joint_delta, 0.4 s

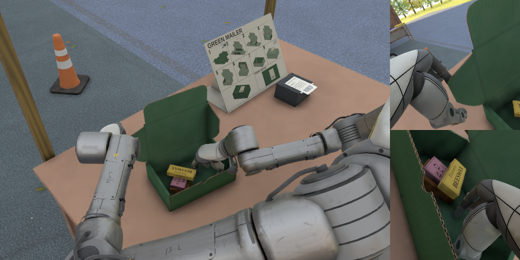R joints 25 19 -59 94 0 -65 42, 573 -21 18, 7 -12 -99, 90 44 1, 36, tips 13 13 133, 16 84 135, 7 47 79, -11 44 71. L joints 40 51 -50 96 64 -36 22, 703 192 182, 2 -35 -94, -87 45 -19, 24, tips 14 -23 134, 17 -78 136, 7 -47 80, -11 -44 71. Torso joints 841. Base. Camera 24 559 938, 54 -51 -67, -69 -73 0

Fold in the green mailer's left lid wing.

R498498497485501510501501t500501500i501504501m500500500r500500500 L424528515599402517573501t500500500i500500500m500500500r500500500 T499 B500500500
